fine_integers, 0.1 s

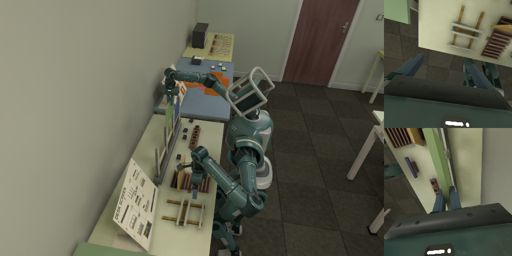R 542 -193 428, 0 1 -100, 100 0 0, 12. L 269 420 353, 0 0 -100, 0 -100 0, 110. Base. Camera 198 1313 1342, 10 -81 -58, -99 -16 5
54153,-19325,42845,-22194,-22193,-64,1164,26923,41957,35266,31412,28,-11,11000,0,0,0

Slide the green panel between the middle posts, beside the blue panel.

55232,-22355,42546,-22227,-22213,-47,0,26914,41962,35265,31414,27,-13,11000,0,20,1
